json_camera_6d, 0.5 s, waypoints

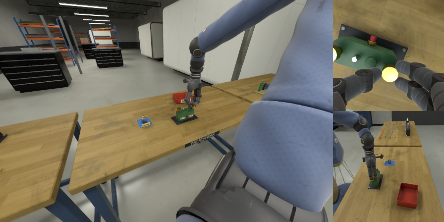R 173 -49 789, 0 85 53, 74 -36 57, 21, tips 0 -23 176, 15 21 178, -15 21 178. Camera 476, 0 -85 -52
{"arm": {"position": [0.173, -0.049, 0.789], "rotation": [-0.673, -0.388, 0.630, 0.740, -0.357, 0.570], "gripper": 0.021, "thumb": [0.000, -0.023, 0.176], "index": [0.015, 0.021, 0.178], "middle": [-0.015, 0.021, 0.178]}}

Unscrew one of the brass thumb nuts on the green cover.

{"arm": {"position": [0.172, -0.048, 0.792], "rotation": [0.206, -0.517, 0.831, 0.979, 0.103, -0.179], "gripper": 0.032, "thumb": [0.000, -0.028, 0.176], "index": [0.015, 0.026, 0.178], "middle": [-0.015, 0.025, 0.178]}}
